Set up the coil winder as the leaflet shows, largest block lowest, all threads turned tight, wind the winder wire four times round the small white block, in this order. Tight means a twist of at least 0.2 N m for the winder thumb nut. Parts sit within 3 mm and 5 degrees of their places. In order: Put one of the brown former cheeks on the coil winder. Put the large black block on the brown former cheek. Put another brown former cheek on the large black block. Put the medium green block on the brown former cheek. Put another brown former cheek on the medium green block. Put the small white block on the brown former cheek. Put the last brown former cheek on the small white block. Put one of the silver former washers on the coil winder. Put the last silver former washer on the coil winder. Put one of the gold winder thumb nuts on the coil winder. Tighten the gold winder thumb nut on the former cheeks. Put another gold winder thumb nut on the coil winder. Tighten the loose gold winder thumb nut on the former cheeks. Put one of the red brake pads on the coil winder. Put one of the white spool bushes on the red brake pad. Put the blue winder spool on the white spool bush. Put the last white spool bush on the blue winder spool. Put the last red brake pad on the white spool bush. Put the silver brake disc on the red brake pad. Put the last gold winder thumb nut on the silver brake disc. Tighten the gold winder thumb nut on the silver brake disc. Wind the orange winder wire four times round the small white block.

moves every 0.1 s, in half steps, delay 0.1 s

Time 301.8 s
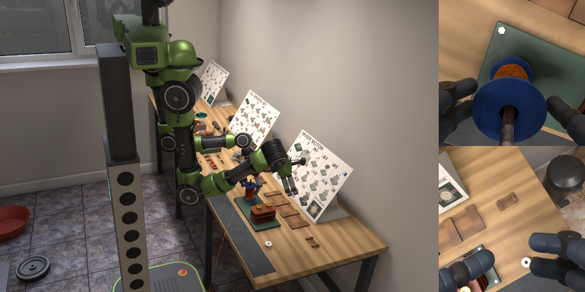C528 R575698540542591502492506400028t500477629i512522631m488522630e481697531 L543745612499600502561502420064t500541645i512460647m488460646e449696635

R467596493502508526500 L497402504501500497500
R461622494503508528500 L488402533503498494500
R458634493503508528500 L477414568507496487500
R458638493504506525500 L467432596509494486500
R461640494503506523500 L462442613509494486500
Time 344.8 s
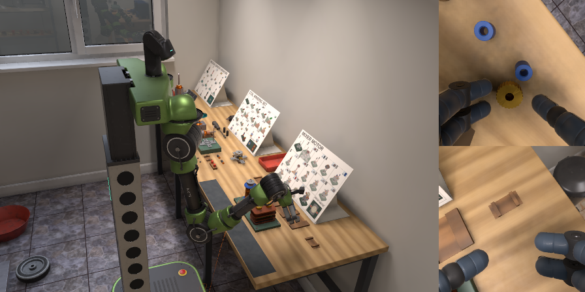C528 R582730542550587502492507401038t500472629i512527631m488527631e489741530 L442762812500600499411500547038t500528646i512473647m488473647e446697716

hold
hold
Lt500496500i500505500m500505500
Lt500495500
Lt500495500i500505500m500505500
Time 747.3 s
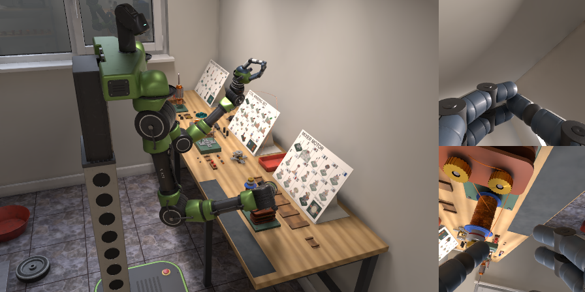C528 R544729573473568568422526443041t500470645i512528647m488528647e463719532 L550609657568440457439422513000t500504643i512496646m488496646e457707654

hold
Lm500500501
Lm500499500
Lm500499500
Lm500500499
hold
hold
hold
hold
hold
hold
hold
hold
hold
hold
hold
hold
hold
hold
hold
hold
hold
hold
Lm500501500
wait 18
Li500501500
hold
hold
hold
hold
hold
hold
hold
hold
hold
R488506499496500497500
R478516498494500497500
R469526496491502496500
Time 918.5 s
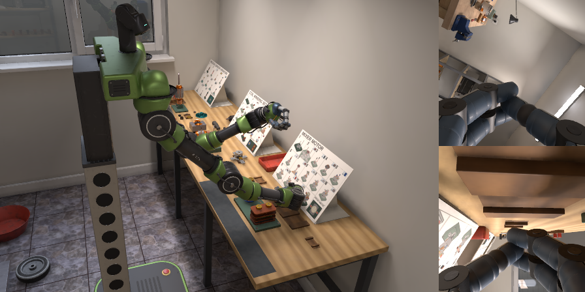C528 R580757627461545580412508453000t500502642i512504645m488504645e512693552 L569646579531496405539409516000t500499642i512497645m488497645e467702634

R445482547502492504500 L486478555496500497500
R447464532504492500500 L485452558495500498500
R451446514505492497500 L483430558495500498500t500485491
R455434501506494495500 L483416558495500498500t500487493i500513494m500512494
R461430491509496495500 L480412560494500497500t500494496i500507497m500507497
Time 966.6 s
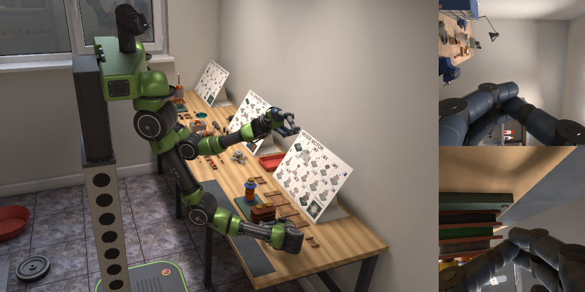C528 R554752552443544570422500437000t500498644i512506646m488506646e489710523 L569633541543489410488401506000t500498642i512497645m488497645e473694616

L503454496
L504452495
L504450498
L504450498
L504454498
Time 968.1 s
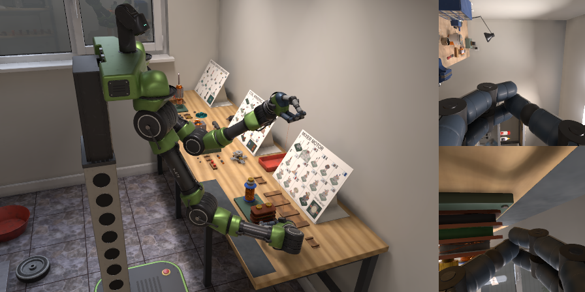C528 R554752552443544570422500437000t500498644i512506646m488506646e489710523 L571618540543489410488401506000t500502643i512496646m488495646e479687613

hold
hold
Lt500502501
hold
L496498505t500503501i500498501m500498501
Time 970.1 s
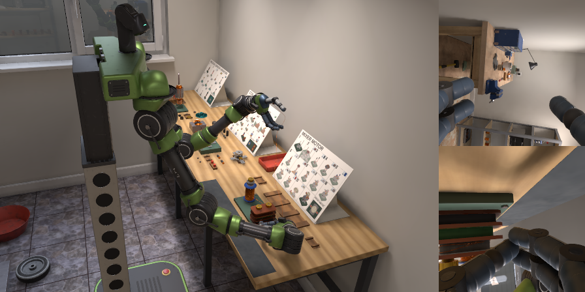C528 R554752552443544570422500437000t500498644i512506646m488506646e489710523 L564646589559520422507402481071t500545645i512456647m488457647e463705636

L487580591500492509500
L488578590500492509500
L488576585500492509500
L491564573502492508500
L491548557501494506500
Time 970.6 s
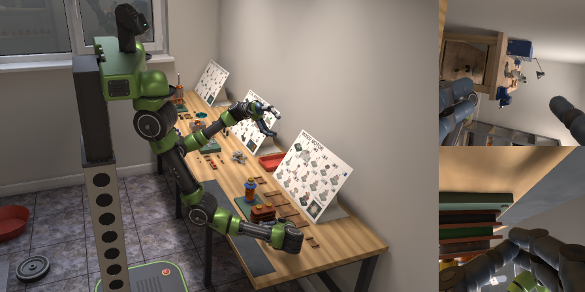C528 R554752552443544570422500437000t500498644i512506646m488506646e489710523 L563662607562524425514403481071t500545645i512456647m488457647e453710642

L494528535
hold
hold
hold
hold
hold
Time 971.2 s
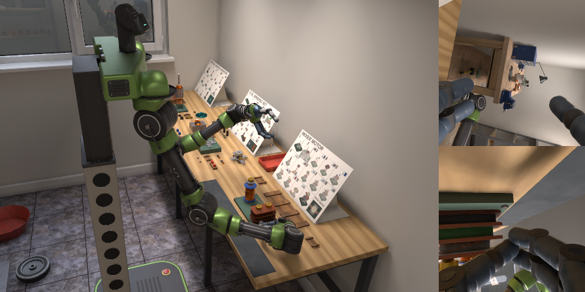C528 R554752552443544570422500437000t500498644i512506646m488506646e489710523 L562667613563526427517403481071t500545645i512456647m488457647e449712644

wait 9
L496500505506498499500
L495500507515496499500
L495502512524492499500
L495502516532490497500
L494504519536488495500
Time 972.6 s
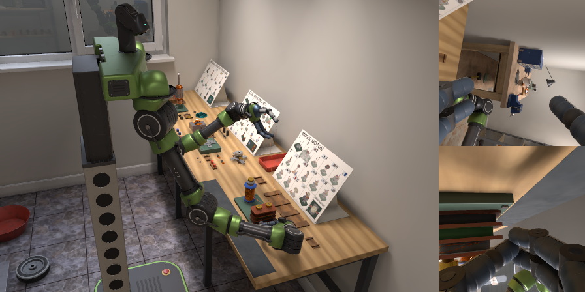C528 R554752552443544570422500437000t500498644i512506646m488506646e489710523 L562668614565531431517405473071t500544645i512456647m488457647e449712644

L492504520540488495500
L493504522542486494500
L493504522543486496500
L492506520543486496500
L492506520543486496500
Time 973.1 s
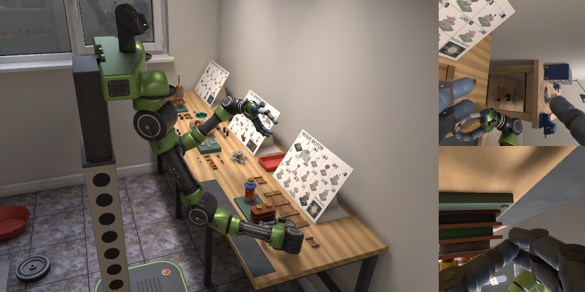C528 R554752552443544570422500437000t500498644i512506646m488506646e489710523 L561669618572546448517416449071t500544645i512457647m488457647e450711644

L492504520543486496500
L492504520543488496500
L492504520540488495500
L493504517536490495500
L494504514528490497500
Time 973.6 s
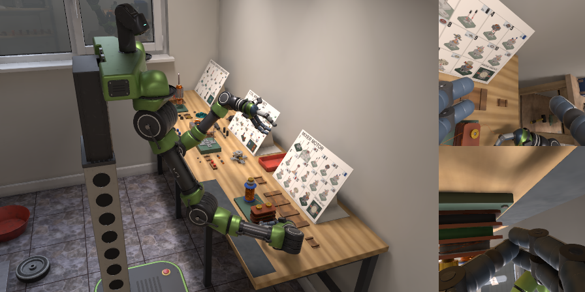C528 R554752552443544570422500437000t500498644i512506646m488506646e489710523 L561671622578555470520433428071t500544645i512457647m488457647e451711643

L494502510521494498500
L497502506513496500500
hold
hold
L496498502
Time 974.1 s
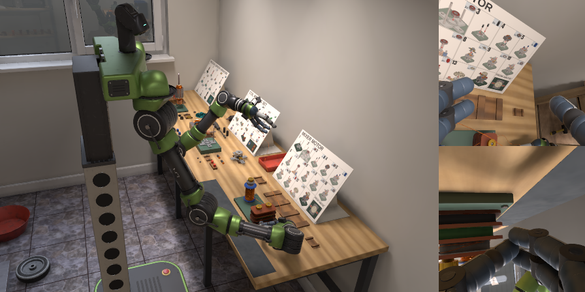C528 R554752552443544570422500437000t500498644i512506646m488506646e489710523 L560672624579557480522442421071t500544645i512457647m488457647e451711642

hold
hold
hold
hold
hold
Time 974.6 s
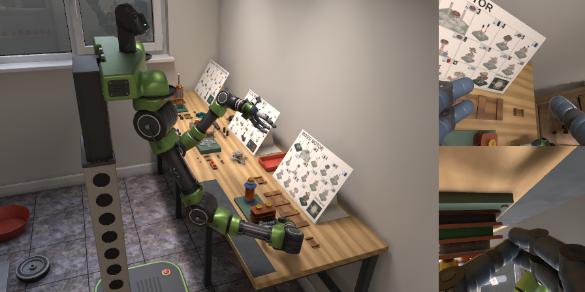C528 R554752552443544570422500437000t500498644i512506646m488506646e489710523 L560672624579558480522442421071t500544645i512457647m488457647e452711642

hold
hold
hold
hold
hold
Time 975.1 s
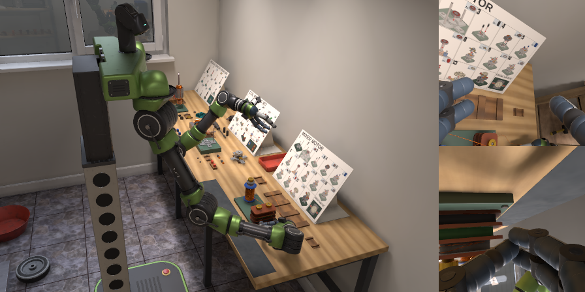C528 R554752552443544570422500437000t500498644i512506646m488506646e489710523 L560672624579558480522442421071t500544645i512457647m488457647e452711642

hold
hold
hold
hold
hold
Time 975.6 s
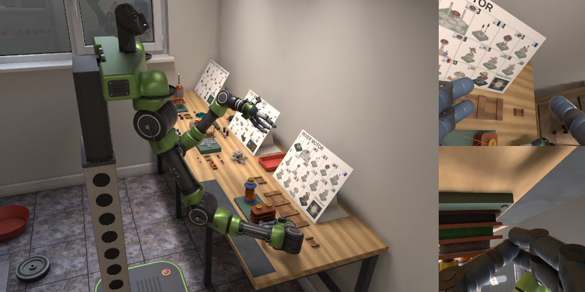C528 R554752552443544570422500437000t500498644i512506646m488506646e489710523 L560672624579558480522442421071t500544645i512457647m488457647e452711642

hold
hold
hold
hold
hold
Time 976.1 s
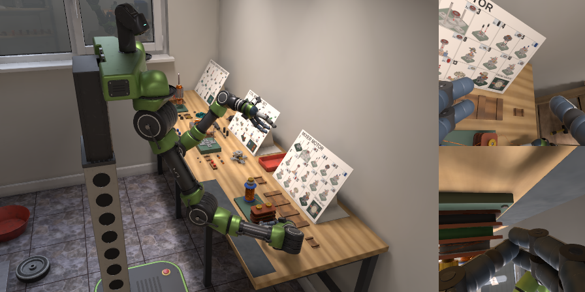C528 R554752552443544570422500437000t500498644i512506646m488506646e489710523 L560672624579558480522442421071t500544645i512457647m488457647e452711642

hold
hold
hold
hold
hold
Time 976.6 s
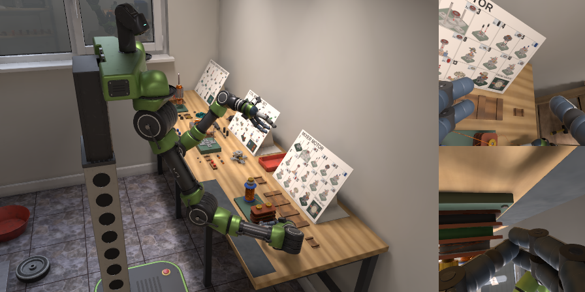C528 R554752552443544570422500437000t500498644i512506646m488506646e489710523 L560672624579558480522442421071t500544645i512457647m488457647e452711642

hold
hold
hold
hold
hold
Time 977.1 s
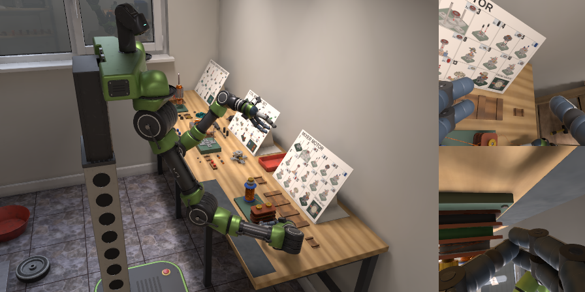C528 R554752552443544570422500437000t500498644i512506646m488506646e489710523 L560672624579558480522442421071t500544645i512457647m488457647e452711642

hold
hold
hold
hold
hold
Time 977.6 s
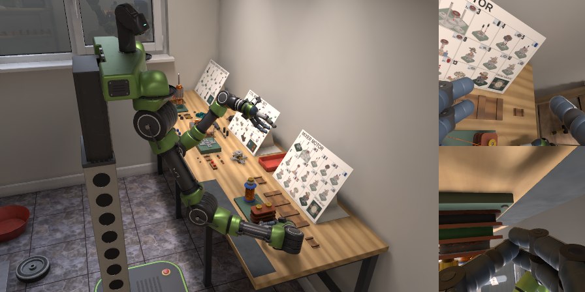C528 R554752552443544570422500437000t500498644i512506646m488506646e489710523 L560672624579558480522442421071t500544645i512457647m488457647e452711642

hold
hold
hold
hold
hold
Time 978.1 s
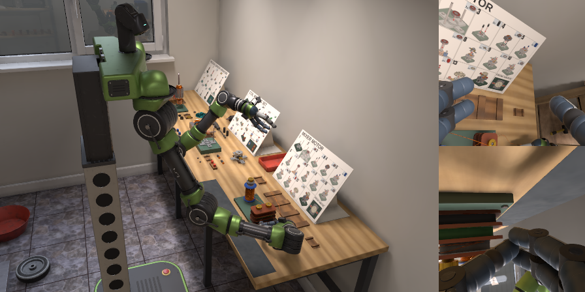C528 R554752552443544570422500437000t500498644i512506646m488506646e489710523 L560672624579558480522442421071t500544645i512457647m488457647e452711642

hold
hold
hold
hold
hold
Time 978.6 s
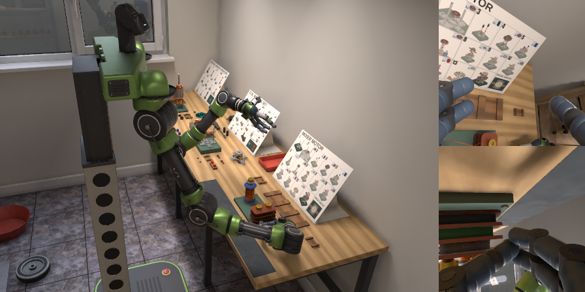C528 R554752552443544570422500437000t500498644i512506646m488506646e489710523 L560672624579558480522442421071t500544645i512457647m488457647e452711642

hold
hold
hold
hold
hold
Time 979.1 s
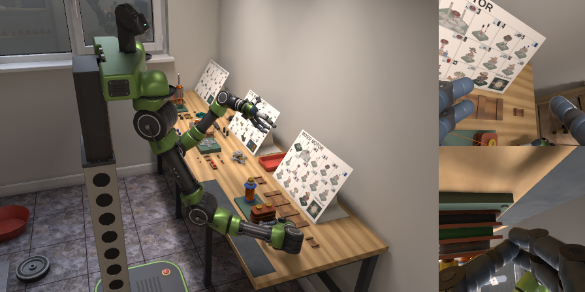C528 R554752552443544570422500437000t500498644i512506646m488506646e489710523 L560672624579558480522442421071t500544645i512457647m488457647e452711642

hold
hold
hold
hold
hold
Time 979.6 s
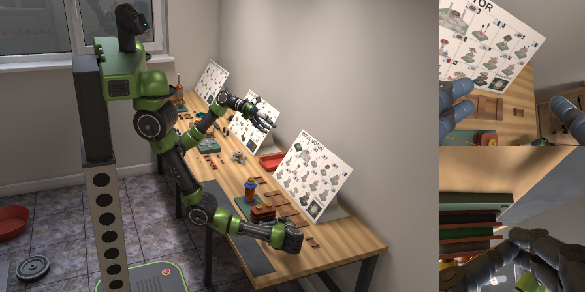C528 R554752552443544570422500437000t500498644i512506646m488506646e489710523 L560672624579558480522442421071t500544645i512457647m488457647e452711642

hold
hold
hold
hold
hold
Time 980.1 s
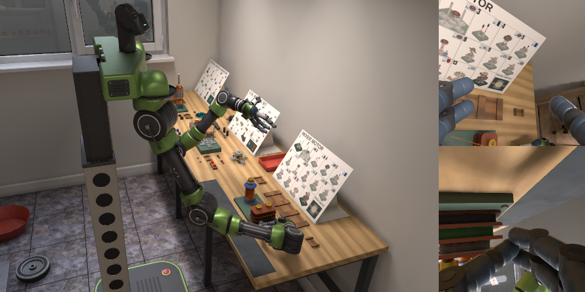C528 R554752552443544570422500437000t500498644i512506646m488506646e489710523 L560672624579558480522442421071t500544645i512457647m488457647e452711642

hold
hold
hold
hold
hold
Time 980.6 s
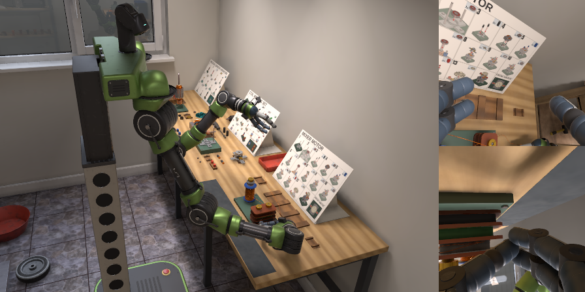C528 R554752552443544570422500437000t500498644i512506646m488506646e489710523 L560672624579558480522442421071t500544645i512457647m488457647e452711642

hold
hold
hold
hold
hold
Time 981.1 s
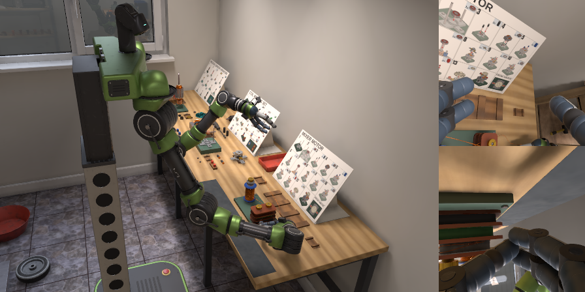C528 R554752552443544570422500437000t500498644i512506646m488506646e489710523 L560672624579558480522442421071t500544645i512457647m488457647e452711642

hold
hold
hold
hold
hold
hold
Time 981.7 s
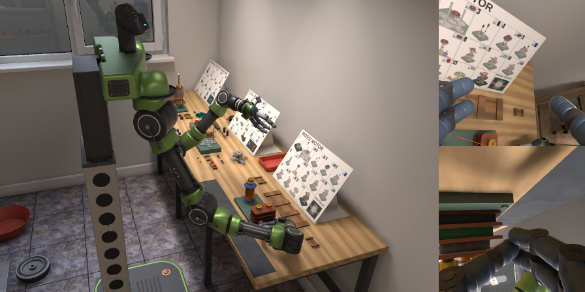C528 R554752552443544570422500437000t500498644i512506646m488506646e489710523 L560672624579558480522442421071t500544645i512457647m488457647e452711642

hold
hold
hold
hold
hold
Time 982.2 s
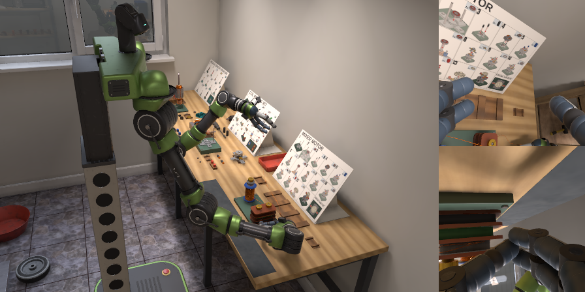C528 R554752552443544570422500437000t500498644i512506646m488506646e489710523 L560672624579558480522442421071t500544645i512457647m488457647e452711642

hold
hold
hold
hold
hold
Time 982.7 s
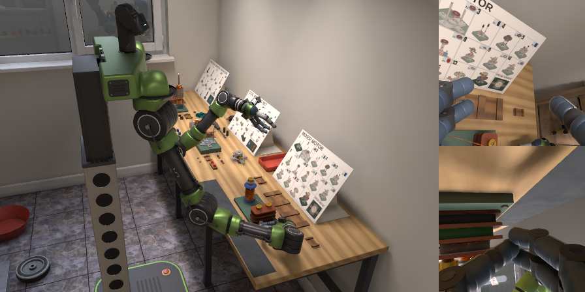C528 R554752552443544570422500437000t500498644i512506646m488506646e489710523 L560672624579558480522442421071t500544645i512457647m488457647e452711642

hold
hold
hold
L491508496496494500500
L483520489489488501500
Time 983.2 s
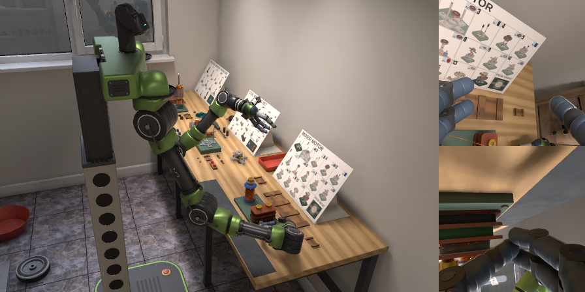C528 R554752552443544570422500437000t500498644i512506646m488506646e489710523 L560672624579558480522442421071t500544645i512457647m488457647e452711642

L472534481483482502500
L463546477477476503500
L457554470472472503500
L454558468471468504500
L454560468468466503500
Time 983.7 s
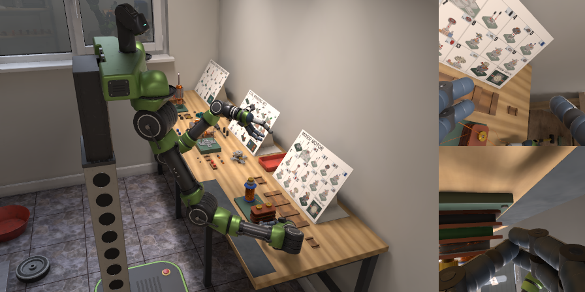C528 R554752552443544570422500437000t500498644i512506646m488506646e489710523 L555680620581557483534433434071t500544645i512457647m488457647e440716639

L454562468469466505500
L454564468468466503500
L454562468469468505500
L454558468471470504500
L458550472474472502500
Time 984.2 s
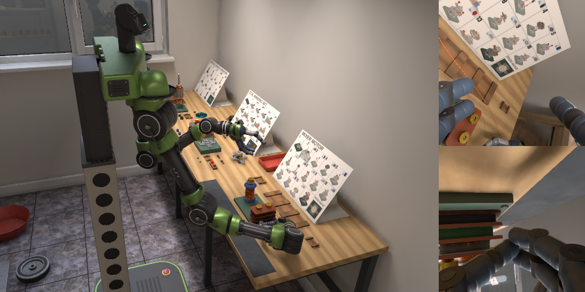C528 R554752552443544570422500437000t500498644i512506646m488506646e490710523 L546693613581557490550423460071t500544645i512457647m488457647e420719636

L469534480482480500500
hold
L492506497496496500500
hold
hold
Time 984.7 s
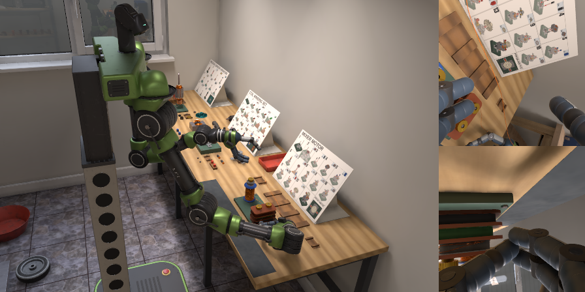C528 R554752552443544570422500437000t500498644i512506646m488506646e490710523 L542698610582557493554420474071t500544645i512457647m488457647e412720638

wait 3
L503508494501508497500t500505500i500496500m500495500
L510520485500518496500
L519534476502528495500t500504500i500496500
L524542469501534493500
L528548467502538490500
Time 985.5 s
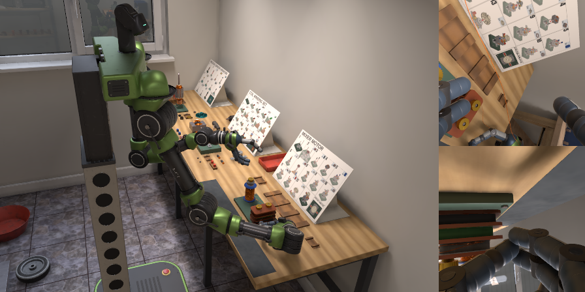C528 R554752552443544570422500437000t500498644i512506646m488506646e490710523 L543701608582556487551419470079t500549645i512453647m488453647e412720638

L532548465501540488500
L533544469501536488500
L534538471500528491500
L540536472499518494500
L544538472
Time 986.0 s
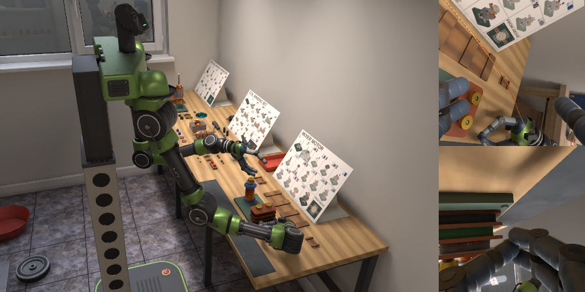C528 R554752552443544570422500437000t500498644i512506646m488506646e490710523 L550711600579551467536417458080t500549645i512452647m488452647e416720637

L550538474
L551540476
L547536478
L540530481
L525520487
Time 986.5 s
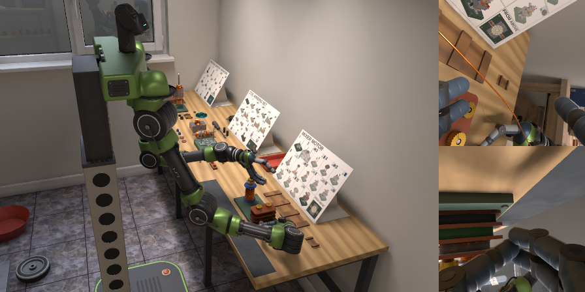C528 R554752552443544570422500437000t500498644i512506646m488506646e490710523 L560719595579550464533416457080t500549645i512452647m488452647e425719636

hold
L502502499
hold
hold
Lt500495500i500504500m500504500
hold
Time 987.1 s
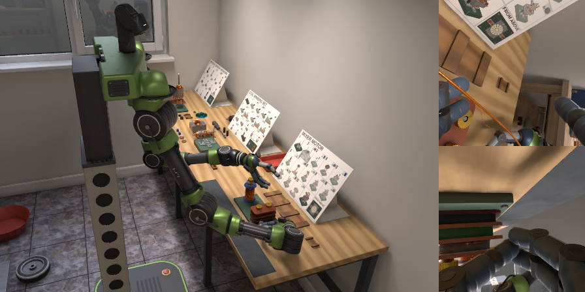C528 R554752552443544570422500437000t500498644i512506646m488506646e489710523 L563721593579550464533416457080t500549645i512452647m488452647e429718635

Lt500495500i500505500m500505500
Lt500495500i500505500m500505500
Lt500495500i500505500m500505500
Lt500495500i500505500m500505500
Lt500495500i500505500m500505500
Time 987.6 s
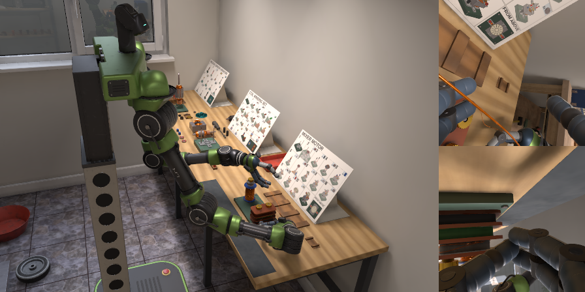C528 R554752552443544570422500437000t500498644i512506646m488506646e489710523 L563721593579550464534416457065t500541645i512459647m488459647e429718635

Lt500495500i500505500m500505500
Lt500495500i500505500m500505500
Lt500495500i500505500m500505500
Lt500495500i500505500m500505500
Lt500495500i500505500m500505500
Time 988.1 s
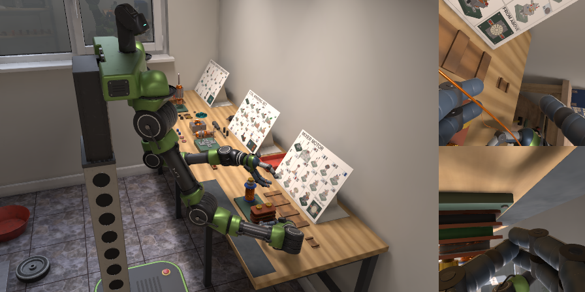C528 R554752552443544570422500437000t500498644i512506646m488506646e489710523 L563721593579550464534416457051t500534645i512466647m488466647e429718635

Lt500495500i500506500m500505500
Lt500495500i500506500m500506500
Lt500495500i500506500m500506500
Lt500495500i500506500m500506500
Lt500495500i500506500m500506500
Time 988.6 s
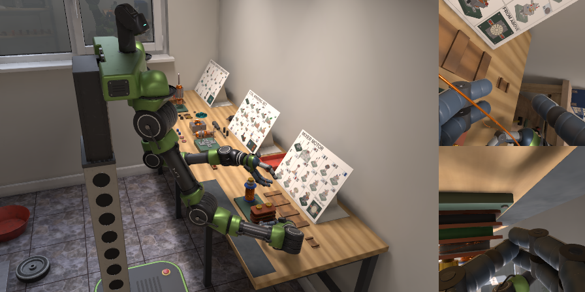C528 R554752552443544570422500437000t500498644i512506646m488506646e489710523 L563721593579550464534416457036t500527645i512474647m488474647e429718635

Lt500495500i500506500m500506500
Lt500495500i500506500m500506500
Lt500495500i500506500m500506500
Lt500495500i500506500m500506500
Lt500495500i500506500m500506500
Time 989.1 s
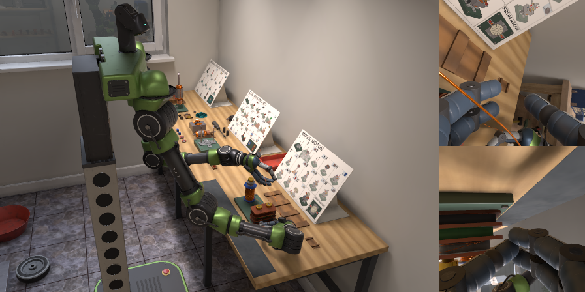C528 R554752552443544570422500437000t500498644i512506646m488506646e489710523 L563721593579550464534416457020t500519645i512483647m488482647e429718635

Lt500495500i500506500m500506500
Lt500495500i500506500m500506500
Lt500495500i500506499m500506499
Lt500495500i500506499m500506499
Lt500495500i500506500m500506500
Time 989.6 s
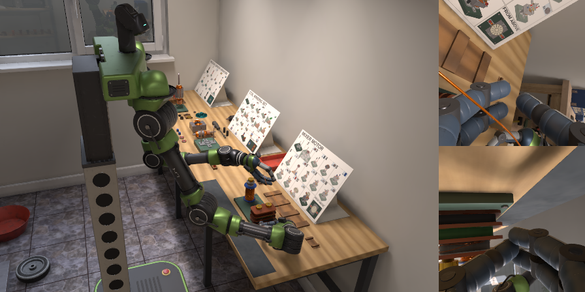C528 R554752552443544570422500437000t500498644i512506646m488506646e489710523 L563721593579550464534416457004t500512645i512491647m488491647e429718635

Lt500495500
Lt500499500i500501500m500501500
Lt500493498i500505498m500505498
Lt500486493i500511495m500511495
Lt500479488i500517491m500516491
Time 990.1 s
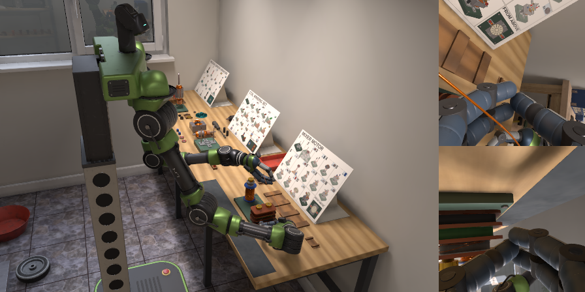C528 R554752552443544570422500437000t500498644i512506646m488506646e489710523 L563721593579550464534416457000t500506645i512496646m488496646e429718635

Lt500482490i500515493m500515493
Lt500490495i500509496m500509496
Lt500497499i500503499m500503499
Lt500502501i500499500m500499500
Lm500499500
hold
L498496501
L503484496502504495500
L508470494503508489500
L514452488505514484500
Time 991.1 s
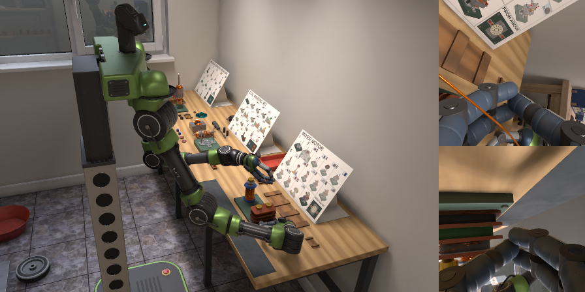C528 R554752552443544570422500437000t500498644i512506646m488506646e489710523 L564721593579550464533416456000t500505644i512497646m488496646e429718635

L519438485506518481500
L521430480505520479500
L522426477506522477500t500496498i500504499m500504499
L518426475506522477500t500488493i500510495m500510495
L517424473506522477500t500481488i500516491m500516491
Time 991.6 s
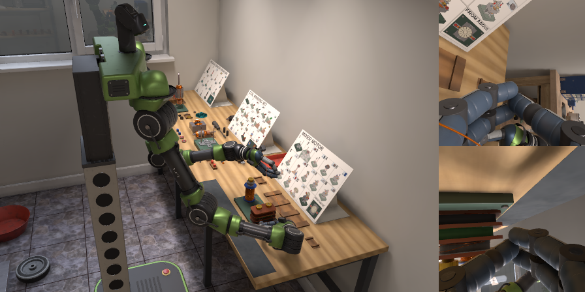C528 R554752552443544570422500437000t500498644i512506646m488506646e489710523 L568710589580541456517415450000t500505644i512497646m488497646e436717634

L515426468504522478500t500481489i500516492m500516492
L511428465502524478500i500515492
L508432460496524480500
L505434457489524483500t500484491
L502438452483524484500
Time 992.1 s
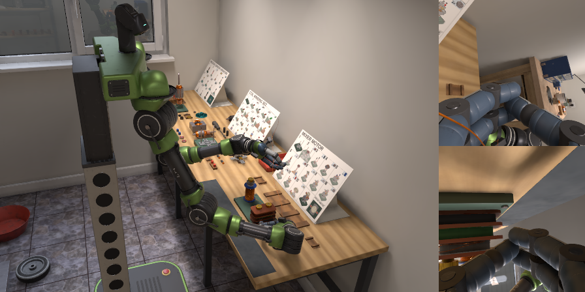C528 R554752552443544570422500437000t500498644i512506646m488506646e489710523 L571695582578530445495415447000t500501642i512499645m488499645e445714633

L498438449481526485500m500514492
L497442447481526485500
L496442446482526487500
L497446443482524487500
L495448439482524487500
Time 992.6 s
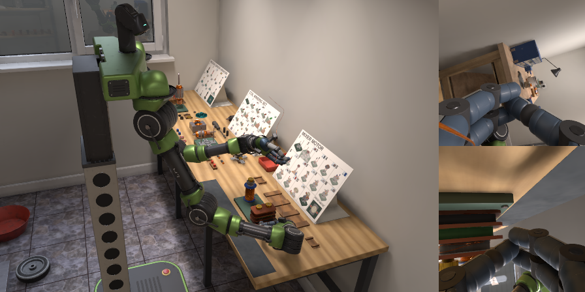C528 R554752552443544570422500437000t500498644i512506646m488506646e489710523 L571683572569515429478411460000t500501642i512499645m488499645e453710631

L497450438481524490500
L496452437480524492500
L499456437477522503500
L499458442473520514500
L500460444469520523500
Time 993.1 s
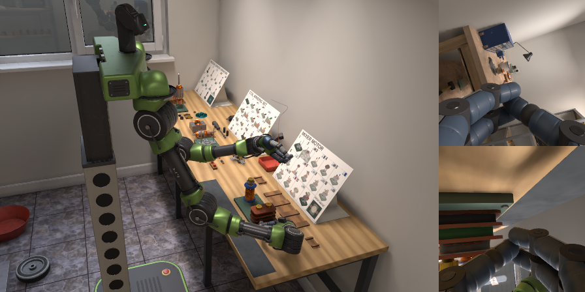C528 R554752552443544570422500437000t500498644i512506646m488506646e489710523 L571673559557501418468408477000t500501642i512499645m488499645e462705627

L500460448469520527500
L501456454467520528500
L499452464470518529500
L499448473472514533500
L498448483477510537500
